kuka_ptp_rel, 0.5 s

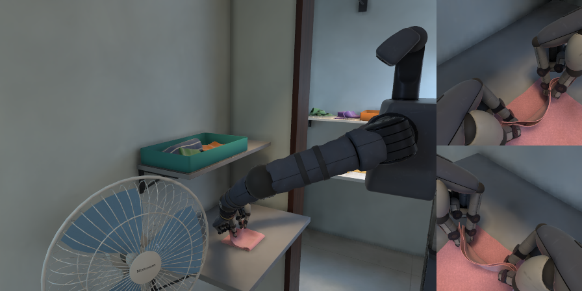R joints 55 21 -81 65 64 -37 38, 600 -21 800, -23 34 -91, 95 27 -14, 0, tips 16 41 125, 18 53 126, 6 45 63, -10 43 56, -22 42 51. L joints 68 26 -105 65 91 -24 27, 600 67 801, -25 -33 -91, -94 32 14, 0, tips 16 -39 125, 18 -53 126, 6 -45 63, -10 -43 56, -22 -42 51. Torso joints 765. Base. Camera 24 1109 1419, 51 -83 -21, -85 -52 0

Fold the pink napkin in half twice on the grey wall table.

R: PTP_REL {A1 0.42, A2 -4.12, A3 1.78, A4 -9.55, A5 8.02, A6 -1.65, A7 -7.90}
R: SET_thumb({thumb_x 0.4, thumb_y -5.7, thumb_z 2.3})
R: SET_index({index_x -0.5, index_y 4.8, index_z 2.3})
R: SET_middle({middle_x 0.0, middle_y 0.8, middle_z 2.4})
R: SET_ring({ring_x 0.1, ring_y -1.3, ring_z 2.2})
L: PTP_REL {A1 -2.55, A2 -3.78, A3 4.65, A4 -9.37, A5 8.04, A6 -5.59, A7 -9.01}
L: SET_thumb({thumb_x -1.3, thumb_y 5.1, thumb_z 1.3})
L: SET_index({index_x -1.6, index_y -6.1, index_z 1.9})
L: SET_middle({middle_x 0.0, middle_y 1.0, middle_z 3.1})
L: SET_ring({ring_x 0.2, ring_y 1.2, ring_z 2.1})
L: SET_little({little_x -0.4, little_y 1.0, little_z 1.0})
